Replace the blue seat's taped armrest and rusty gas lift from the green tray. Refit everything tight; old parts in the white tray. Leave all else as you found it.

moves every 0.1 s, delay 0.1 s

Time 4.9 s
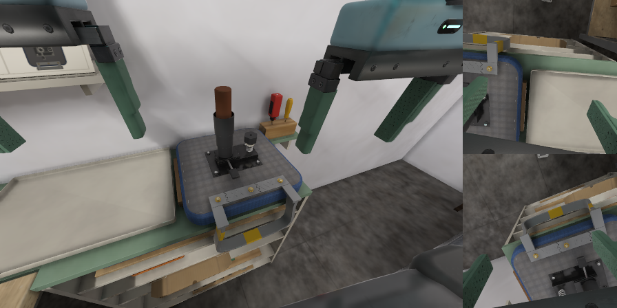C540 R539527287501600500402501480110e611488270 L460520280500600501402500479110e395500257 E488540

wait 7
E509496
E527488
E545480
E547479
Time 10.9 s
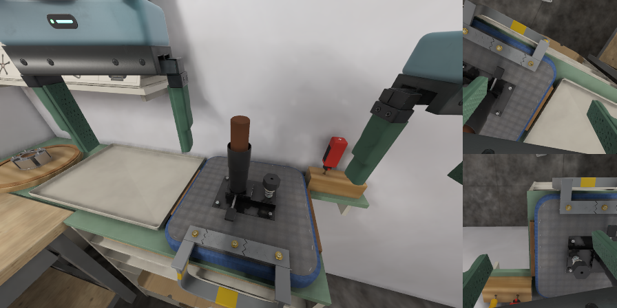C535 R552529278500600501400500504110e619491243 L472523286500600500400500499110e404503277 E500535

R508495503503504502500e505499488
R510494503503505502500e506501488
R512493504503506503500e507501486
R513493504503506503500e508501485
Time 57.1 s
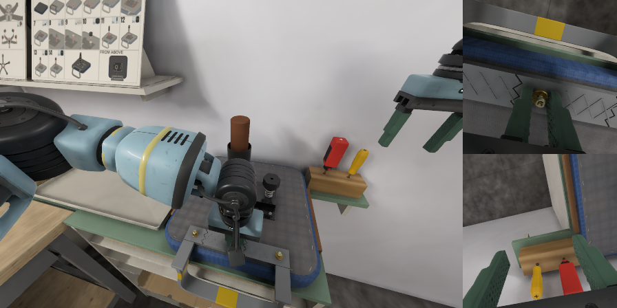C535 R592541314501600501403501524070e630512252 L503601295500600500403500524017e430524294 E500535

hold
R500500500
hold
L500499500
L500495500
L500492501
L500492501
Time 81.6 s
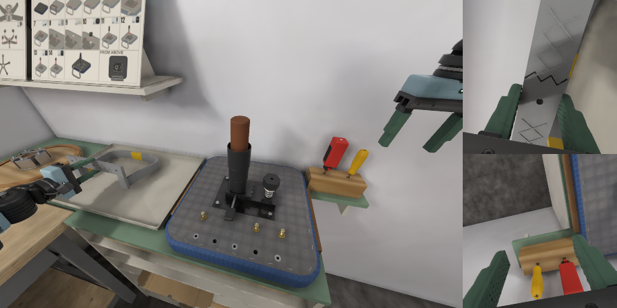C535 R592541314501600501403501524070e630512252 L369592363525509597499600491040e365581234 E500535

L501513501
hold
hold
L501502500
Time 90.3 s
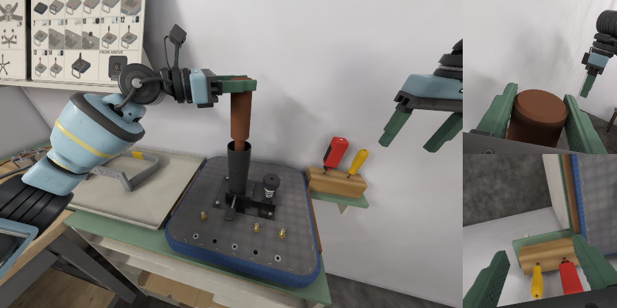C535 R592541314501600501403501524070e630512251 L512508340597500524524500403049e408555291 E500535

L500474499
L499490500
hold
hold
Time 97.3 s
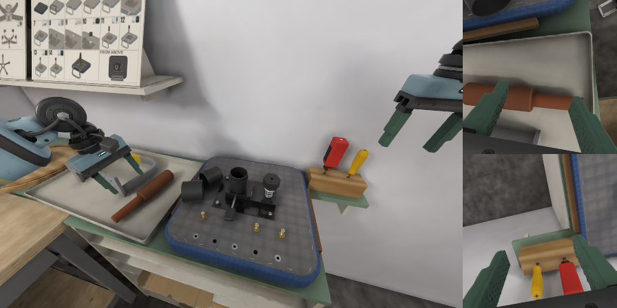C535 R592541314501600501403501524070e630512252 L425577325521598505434518427067e371551264 E500535

L495487480501526506497
L495486480501526506497e497487497
L495486480501526507497e495480494
L495486480501526507500e496480494
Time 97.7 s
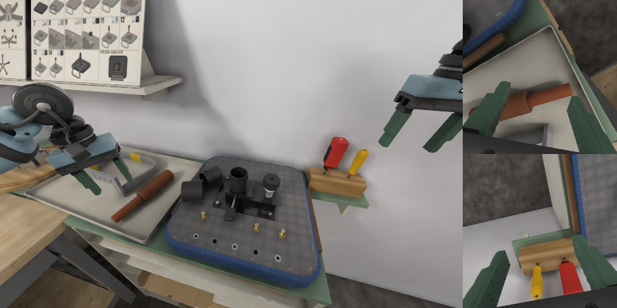C535 R592541314501600501403501524070e630512251 L423571316512599500410511458064e370545262 E500535

L495485480501526507500e496482493
L495486480501526507500e496482492
L495487482501524506500e496482491
L498492489500515504500e498488495
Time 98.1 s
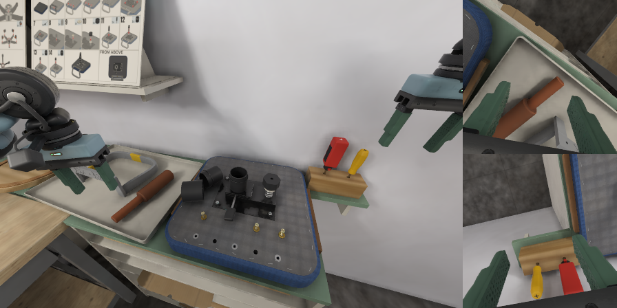C535 R592541314501600501403501524070e630512252 L421565308501600500400501496064e368538259 E500535

hold
L500500500
hold
E502500
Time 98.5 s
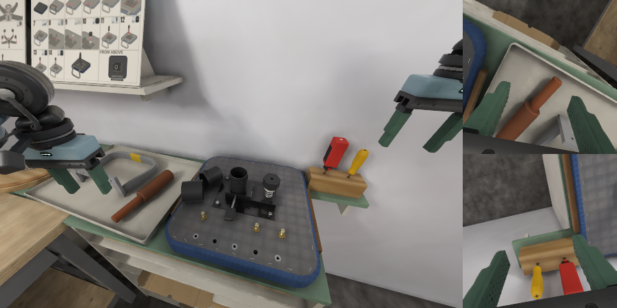C535 R592541314501600501403501524070e630512251 L421564306500600499400500500064e368536258 E500535

E515499
E540497
E573495
E605493
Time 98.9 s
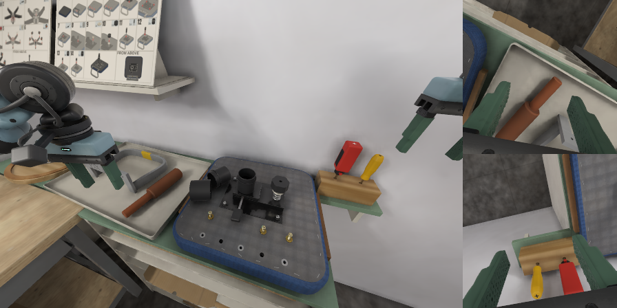C534 R603541300501600501407501537070e633513233 L433565317500600499401500514064e374537276 E508534

E630492
E647490
E653490
E649490
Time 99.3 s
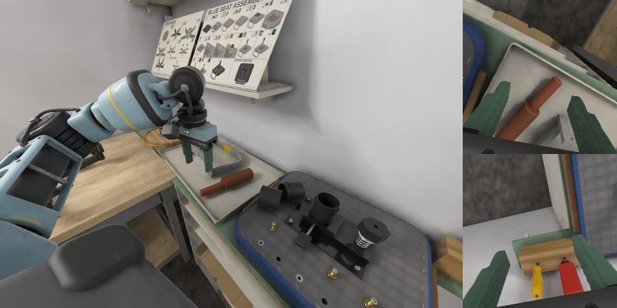C532 R628542229501600500444501583070e615514157 L496566338500600500426500567064e425538338 E542532

E633491
E608493
E576495
hold
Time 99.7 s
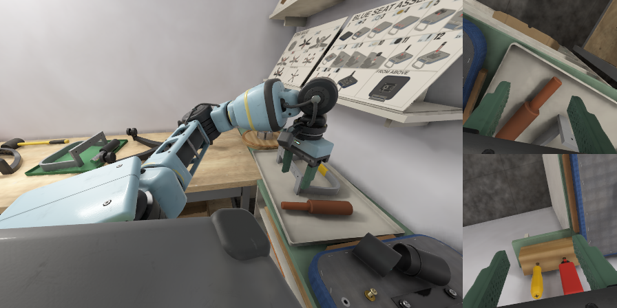C530 R615543166501600499492501600070e568515110 L553566325499600500468500595064e490538360 E571530

hold
hold
hold
hold
hold
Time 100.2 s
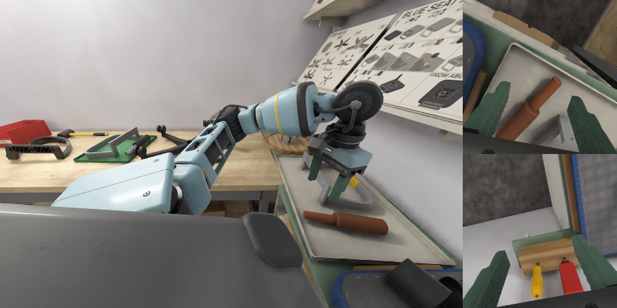C530 R611543159501600499498501600070e560515105 L560567322499600500474500597064e499539361 E575530

hold
E495500
E478501
E450503
E418506
E387508
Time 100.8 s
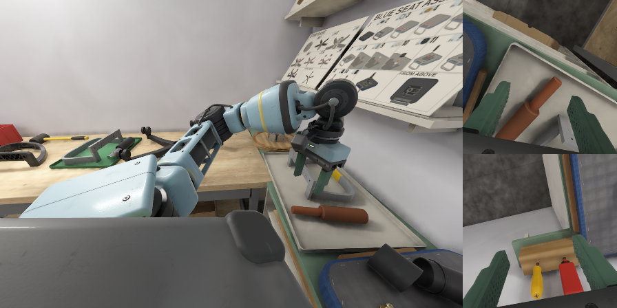C531 R620543178501600499481501598070e580514117 L542566330499600500458500591064e476538359 E565531

E364509
E350510
E347510
E355510
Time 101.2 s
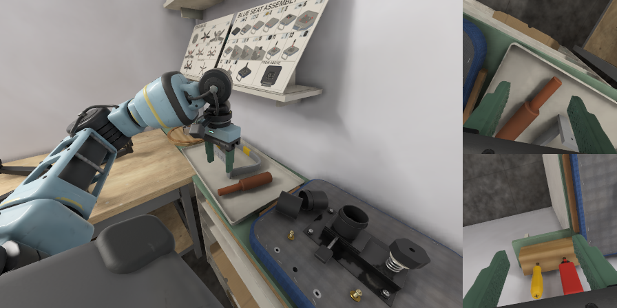C533 R624542256501600500428501570070e626513182 L473565335500600500413500550064e403537320 E530533

E373508
E401506
E435504
hold
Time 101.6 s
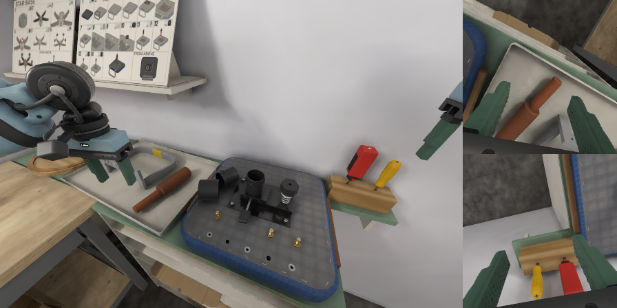C535 R596541309501600501404501529070e631512245 L425564310500600499400500505064e369536265 E503535

hold
hold
hold
hold
hold
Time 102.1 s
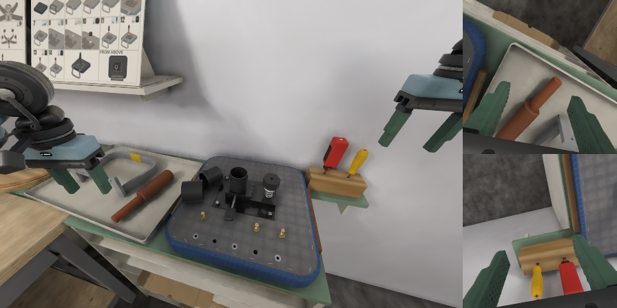C535 R592541314501600501403501524070e630512252 L421564306500600499400500500064e368536258 E500535

L503501502501501500507
L518503514504508500500
L535506526507515499506
L544508531508518499500
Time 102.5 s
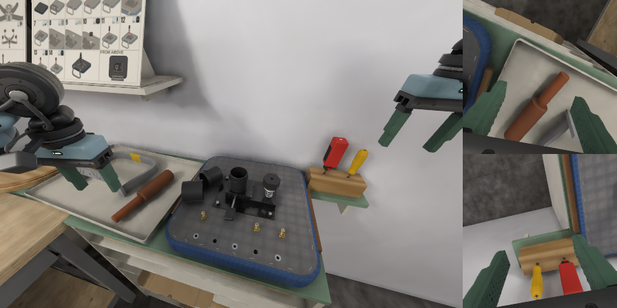C535 R592541314501600501403501524070e630512252 L429566312501600505401500511077e372537264 E500535

L545509532508518499504
L543509531508517499500
L541510530508516499500e525500524
L540511529508515499500
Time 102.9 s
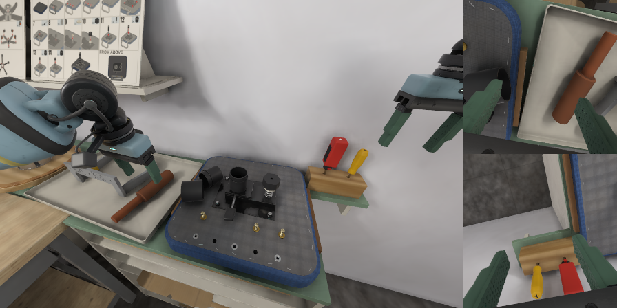C535 R592541314501600501403501524070e630512252 L447569325504599515407498536081e383537276 E500535

L540512528507514499503
L539513527506514499500
L537514526507513499500
L536514525507512499500
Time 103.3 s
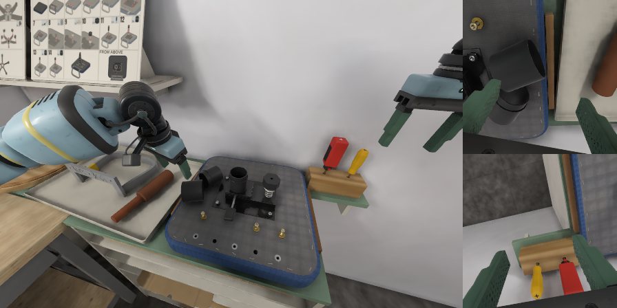C535 R592541314501600501403501524070e630512252 L464575337509597523416495554084e395540285 E500535

L535515525506512500500
L535514525506512500500
L533514523505511499500
L521509514503507499500
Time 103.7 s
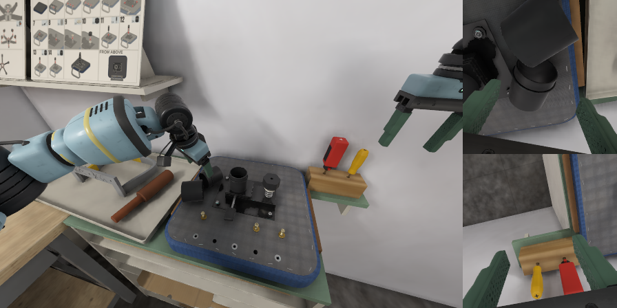C535 R592541314501600501403501524070e630512252 L479581347514595529427490567084e407543291 E500535

L507503505
L500500501501500500500
L499500500
L500502500
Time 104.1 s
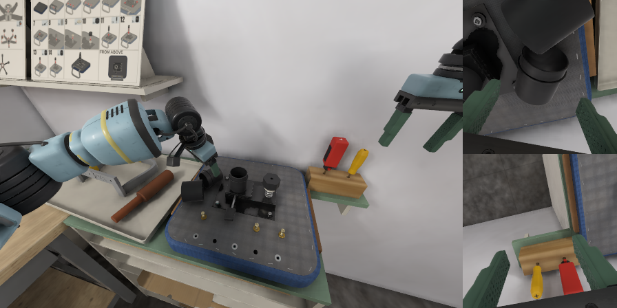C535 R592541314501600501403501524070e630512252 L481582349515594530428489569084e409543292 E500535

L501511502
L502521505
L503523506
L503521506
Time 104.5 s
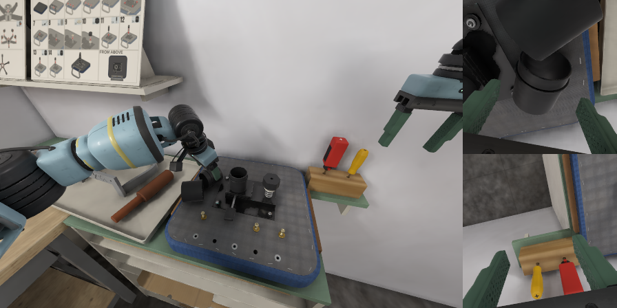C535 R592541314501600501403501524070e630512252 L481589351515594530428489569084e409547292 E500535

L503519505
L503517505
L503516505
L502515505
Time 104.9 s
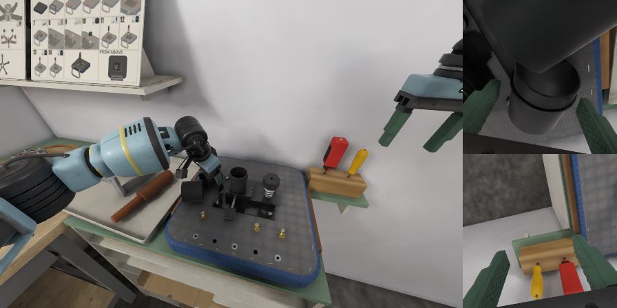C535 R592541314501600501403501524070e630512252 L483596353515594530428490568084e411551293 E500535

L501509503
hold
hold
L500500500500500500460
L500500500500500500460
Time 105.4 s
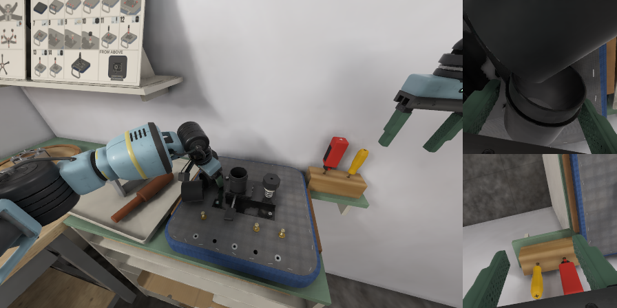C535 R592541314501600501403501524070e630512252 L483599354515594530428489568084e412552293 E500535

L500500500500500500460
L500500500500500500460
L500500500500500500490
L500500500500500500490
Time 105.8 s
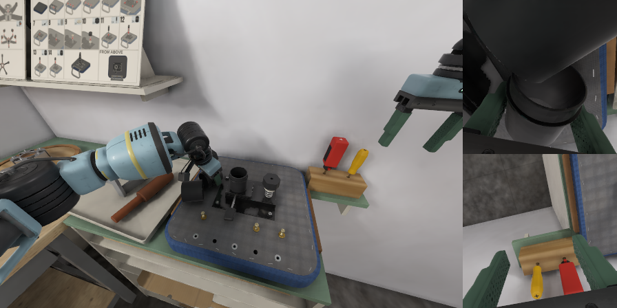C535 R592541314501600501403501524070e630512252 L483599354515594530428489569062e412552293 E500535

L500500500500500500490
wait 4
R489503502496506505503 L502487501
R478506505493513511505 L503474502500498500500
R474508507492516513500 L503468502499491499500
R475508507492516513503 L502470499497482499500
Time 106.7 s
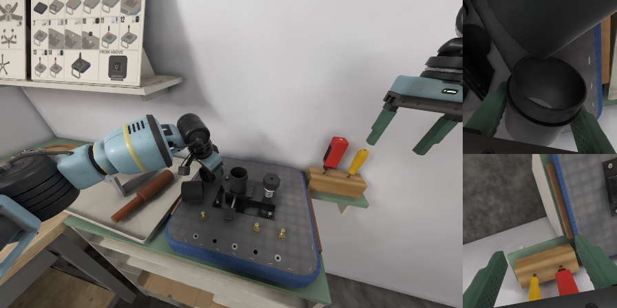C535 R584543315488599494408492539075e628513255 L484590354514594530424490564062e414547294 E500535

R474507507491515513500 L502474496496476498500
R474507507491515513503e495503509 L502480495496473498500
R474507507492516513500e497503507 L501485494495472498500
R474506507492516513503e498505506 L501487493495472498500
